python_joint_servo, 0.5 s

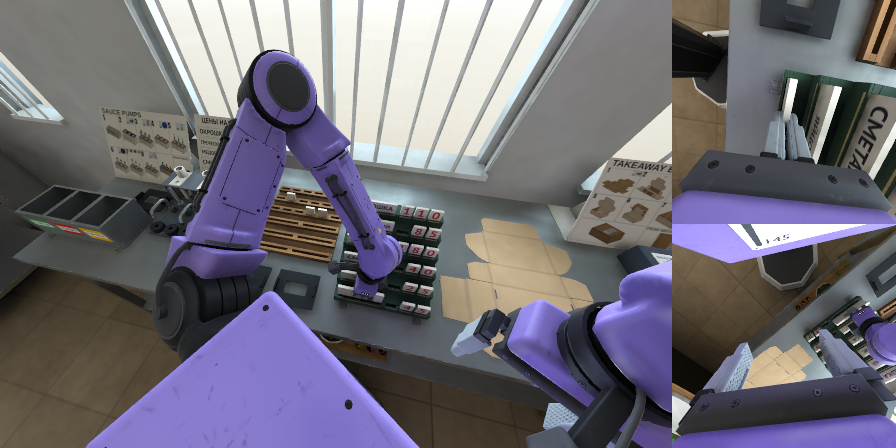R joints 128 40 96 131 95 114 -124, 258 -75 381, 0 0 -100, 0 100 0, 94. L joints 131 22 28 131 -63 -50 33, 332 177 81, -8 12 -99, 86 51 0, 7. Torso joints 784. Base. Head 43 51. Camera 106 52 694, 46 43 -78, 68 -73 0
right.servo_j([2.240, 0.696, 1.679, 2.280, 1.657, 1.987, -2.162])
right.gripper.move(0.094)
left.servo_j([2.285, 0.387, 0.481, 2.293, -1.101, -0.870, 0.571])
left.gripper.move(0.007)
torso.move(0.784)
base.move(0.000, 0.000, 0.000)
head.move(0.753, 0.892)

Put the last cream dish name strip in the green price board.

left.servo_j([2.255, 0.370, 0.464, 2.285, -1.158, -0.828, 0.593])
left.gripper.move(0.000)
